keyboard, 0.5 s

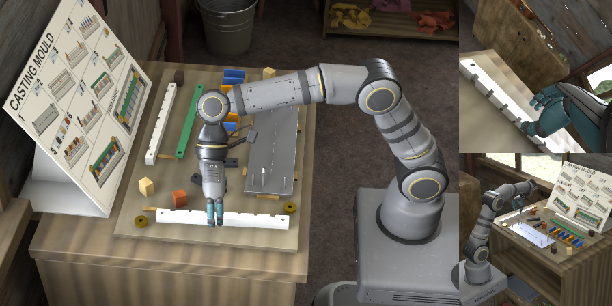R -33 1061 946, 0 100 0, -8 0 -100, 31, tips 13 18 104, 20 61 105, 5 62 105. Base. Camera 1112, -1 69 73, 100 1 0

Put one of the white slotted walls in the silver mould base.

> d9 f14 w7 x4 thumb 0 1 0 index 0 -2 0 middle 0 -2 1
